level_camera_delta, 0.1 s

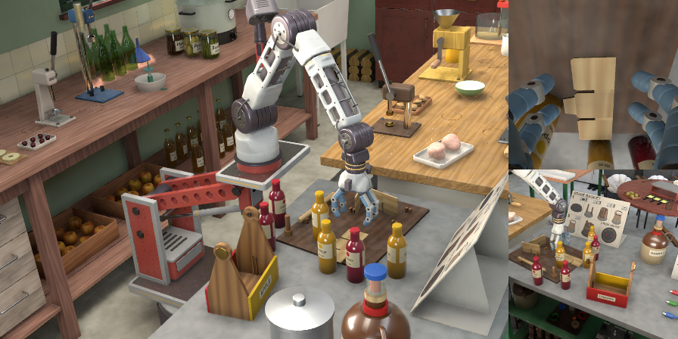R 218 1024 1715, -3 100 -2, 81 1 -59, 78, tips 18 -47 147, 18 47 147, -18 47 147, -18 -47 147. Base. Camera 1110, -4 44 90, 100 8 0

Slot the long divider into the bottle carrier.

R500536500500500500499t500500500i500500500m500500500r500500500 B500500500
